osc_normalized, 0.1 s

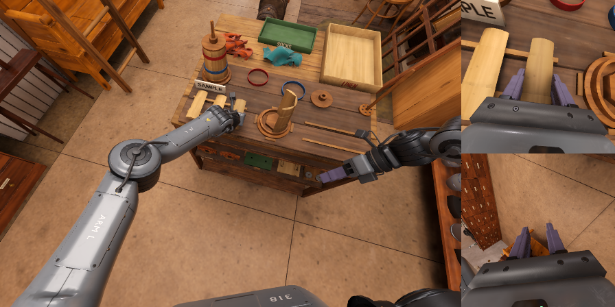R 305 -333 1042, -6 59 -80, 9 -80 -60, 34. L 683 -102 878, 61 -26 -74, -40 -92 0, 53. Base. Camera 215 -8 1593, 36 -5 -93, -14 -99 0

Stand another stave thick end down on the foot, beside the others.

[0.006, 0.005, 0.000, 0.000, 0.000, 0.000, 0.27, 0.005, -0.001, 0.011, 0.000, 0.000, 0.000, 0.10, 0.000, 0.000, 0.000]
